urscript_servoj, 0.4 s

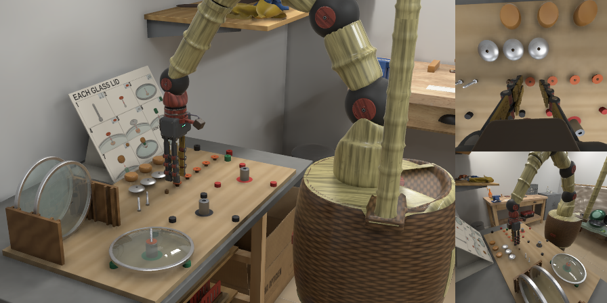R joints 13 29 22 96 0 32 -4, 585 -132 58, -1 0 -100, -17 -99 0, 38. Torso joints 253. Base. Camera -52 1391 772, 28 -89 -37, -95 -30 1
servoj([0.2339, 0.5080, 0.3923, 1.6764, -0.0040, 0.5643, -0.0614])
rq_move(181)
set_torso([0.253])
set_base([0.000, 0.000, 0.0000])

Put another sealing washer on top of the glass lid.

servoj([0.2314, 0.5076, 0.3941, 1.6782, -0.0047, 0.5611, -0.0586])
set_base([0.000, 0.000, 0.0003])
